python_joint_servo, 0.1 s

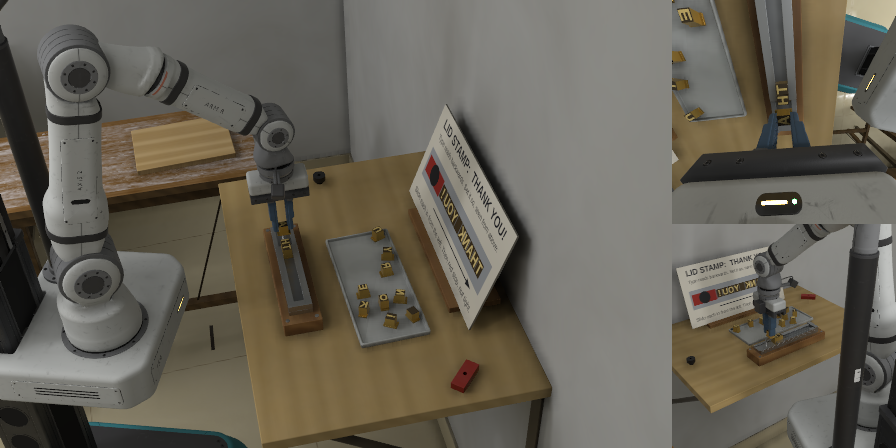R joints -31 4 126 0 49 -78, 382 189 92, 0 0 -100, -95 -32 0, 17. Torso joints 413. Camera 725 -1154 1242, -13 75 -64, 99 13 -5
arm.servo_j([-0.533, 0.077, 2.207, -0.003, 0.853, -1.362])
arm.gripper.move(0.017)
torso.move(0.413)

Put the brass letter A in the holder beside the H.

arm.servo_j([-0.532, 0.093, 2.224, -0.003, 0.820, -1.361])
arm.gripper.move(0.000)
